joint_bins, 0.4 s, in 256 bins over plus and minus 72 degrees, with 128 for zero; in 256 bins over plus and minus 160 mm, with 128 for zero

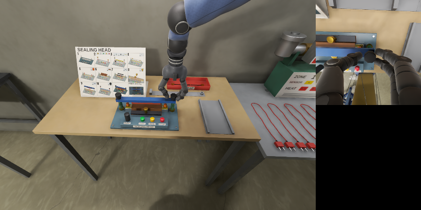R joints 133 24 -134 118 -52 24 -86, 675 -123 122, 0 0 -100, -14 -99 0, 33, tips 0 -28 177, 15 28 179, -15 27 178. Torso joints 602. Base. Head -4 43. Camera 138 -10 572, 72 -5 -69, -7 -100 0

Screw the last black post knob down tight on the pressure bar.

132 125 121 129 136 129 55 54 128 128 128 128 128 128 128 128 128 129 128 128 128 128 128
